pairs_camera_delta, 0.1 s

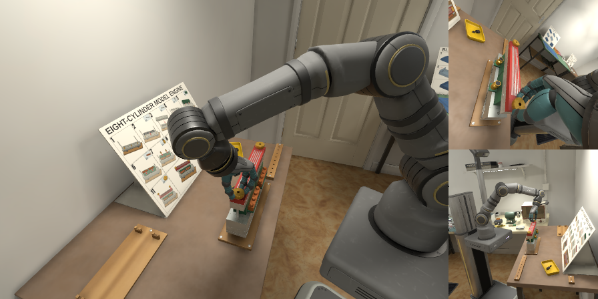R 30 93 502, 1 84 54, 81 -32 49, 21, tips 12 23 104, 20 56 105, 5 57 105. Base. Camera 521, -1 -84 -54

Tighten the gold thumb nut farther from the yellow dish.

position x=+1 y=-1 z=+0 rotation rx=+0.0 ry=+0.2 rz=+0.0 grip=+3 thumb thumb_x=+0 thumb_y=-1 thumb_z=+0 index index_x=+0 index_y=+1 index_z=+0 middle middle_x=+0 middle_y=+1 middle_z=+0 | base forward=+0 left=+0 turn_left=+0.0
